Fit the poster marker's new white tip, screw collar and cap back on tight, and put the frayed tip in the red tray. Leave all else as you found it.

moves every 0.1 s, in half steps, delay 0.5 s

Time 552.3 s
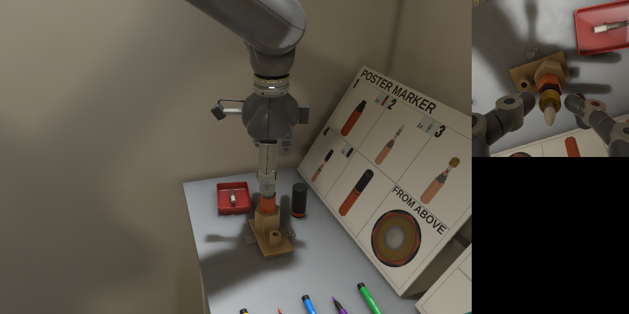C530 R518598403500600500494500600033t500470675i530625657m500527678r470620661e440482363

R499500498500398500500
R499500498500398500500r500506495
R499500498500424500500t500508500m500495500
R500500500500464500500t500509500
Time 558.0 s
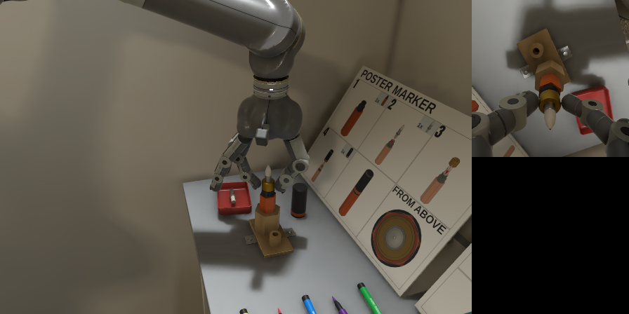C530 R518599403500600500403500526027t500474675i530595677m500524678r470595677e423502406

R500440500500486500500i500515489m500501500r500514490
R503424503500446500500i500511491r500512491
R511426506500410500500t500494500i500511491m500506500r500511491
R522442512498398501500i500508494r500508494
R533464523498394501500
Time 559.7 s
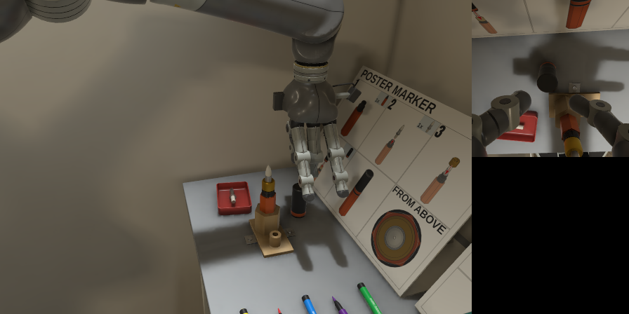C530 R536600416499600499529499404043t500466675i530625657m500532678r470623659e445509388

R500506500
R500524500e498514510
R500542500e498522512
R501548502e503522503
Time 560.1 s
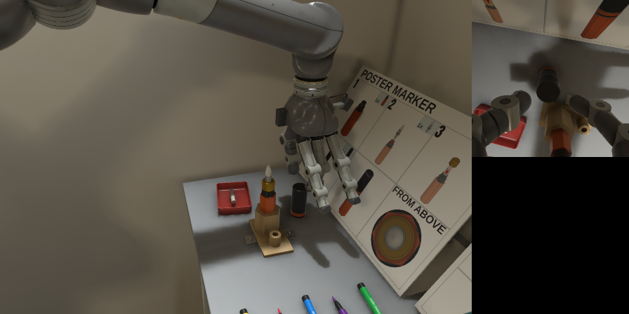C530 R536604416500600500538500407043t500466675i530625657m500532678r470623659e445510387

R500544500e505520502
R499536498e503514501
R498526501t500505500m500495500r500502498
R500512500501504497500m500496500
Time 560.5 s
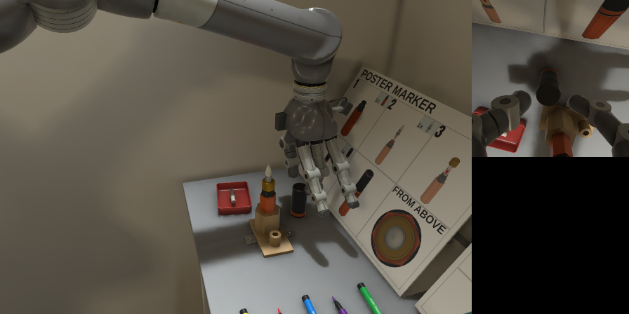C530 R536609416500600500538500407043t500466675i530625657m500532678r470622659e445513389

R500504500500506500500t500509498i500498502m500486496r500500499
R500500500500504500500t500503500i500500499m500497500r500503497
Rt500504501m500497501
Rt500505499i500500499m500493499r500504496
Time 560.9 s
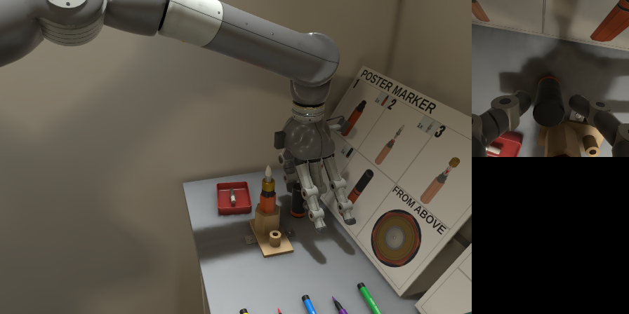C530 R536616416499600500538500407043t500466675i530625657m500532678r470622659e446516389

Rt500517494i500499501m500474490r500501499
R500492500500492500500t500527488i500497503m500459479r500497503
R500468500500470500500t500528487i500494505m500458477r500494504
R499448498500444500500t500530487i500493506m500457477r500493505
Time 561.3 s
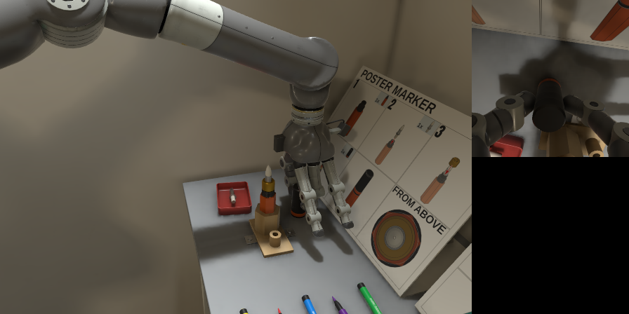C530 R536617416500600500535500406030t500471675i530622660m500525677r470620661e446517389

R497444497500420500500i500493505r500493505
R494448496500406500500i500494504r500492505
R493448494500402500500r500492505
R491448495498400501500
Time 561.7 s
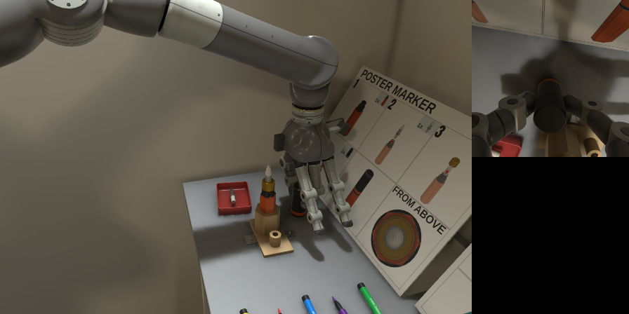C530 R536615416500600500544500410024t500474674i530617664m500522677r470616664e446515389

R491448493498400501500t500528488i500502498r500493504
R488448492499400503500
R487448490499400503500
R487450490500400500500r500497501
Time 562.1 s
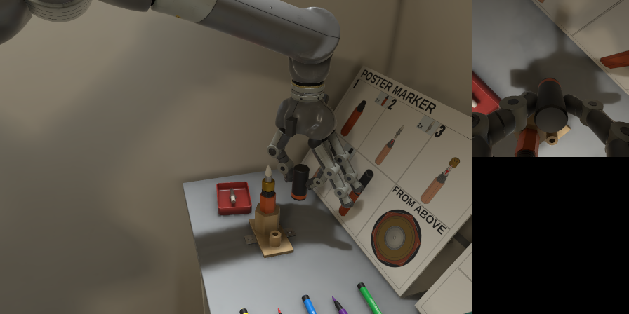C530 R535604415501600500587500450024t500475674i530607671m500523677r470608670e445508385

R485452491500402500500
R483452490498402501500r500497501
R482454488498402501500r500496501
R479456487499400503500
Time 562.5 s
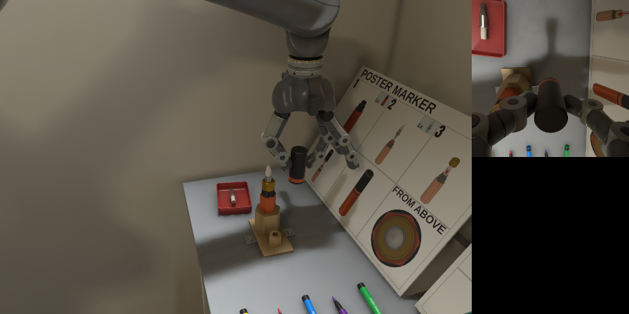C530 R533593414500600500597500525024t500475674i530602674m500522677r470601674e444499380

R478460483499400503500
R475466482500400500500
R469476478500398500500
R466486475498396501500
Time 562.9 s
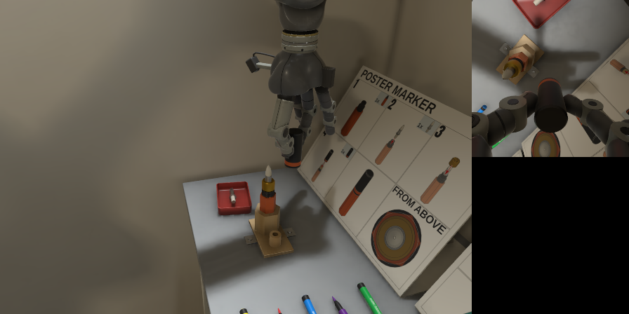C530 R529581411501600500544499590024t500475674i530602674m500522677r470597675e441488371

R466502475498394501500
R472516479501392502500
R484528487501392502500e503496477
R495536493498398501500
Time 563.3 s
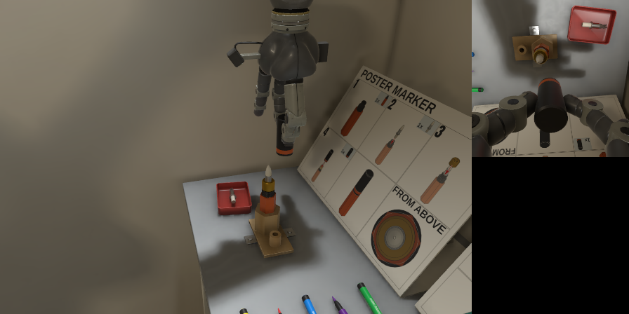C530 R525574408501600500477500597024t500475674i530602674m500522677r470595676e439482366

R498540501498424501500
R500538500500456500500
R500522500502480499500
hold
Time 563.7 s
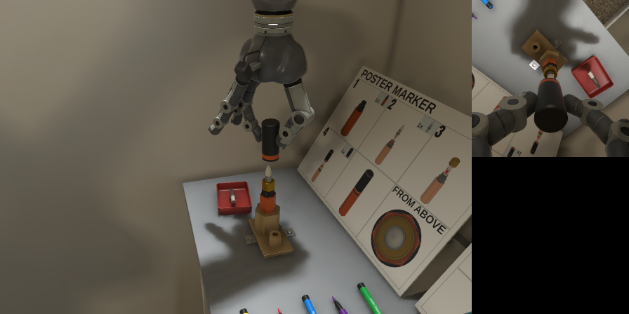C530 R518576402500600500408500539024t500475674i530602674m500522677r470595676e436475356

hold
hold
R500510500
R500522500
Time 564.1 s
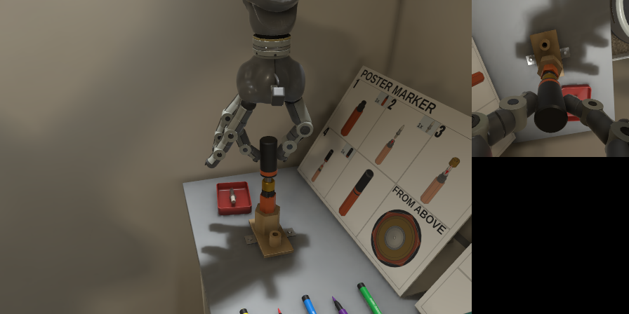C530 R518583402500600500400500500024t500475674i530602674m500522677r470595676e439478354

R500532500
R500538500
R500532500
R500524500500506500500
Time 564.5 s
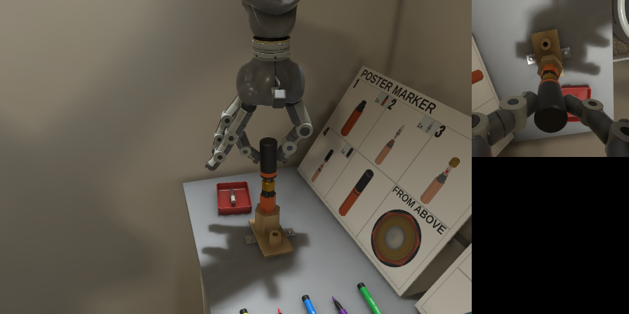C530 R518584403500600500400500500024t500475674i530602674m500522677r470595676e439478354

R500512500500544500500
R500504500500586500500
R500502500500604500500
R500502500500606500500
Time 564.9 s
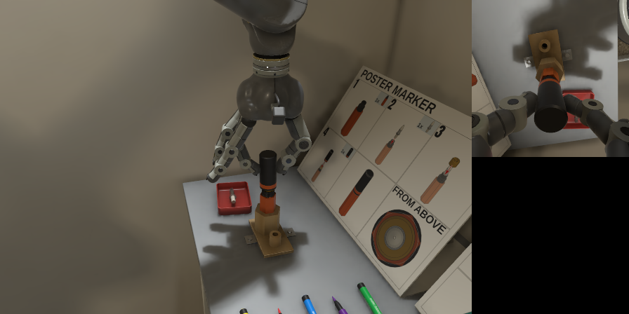C530 R518592403500600500400500500024t500475674i530602674m500522677r470595676e442481355

R500502500500606500500
R502502499498606501500
R502502499498606501500
R502502499499606498500
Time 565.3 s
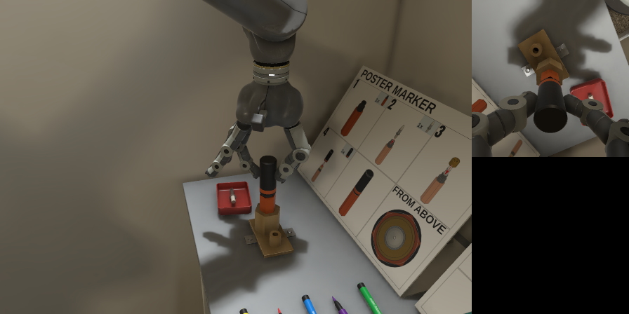C530 R518593403500600500414500551024t500475674i530602674m500522677r470595676e440480359

R499502498499606498500
R499502498500606500500
R502502499500606500500
R502502499498608501500e487508538
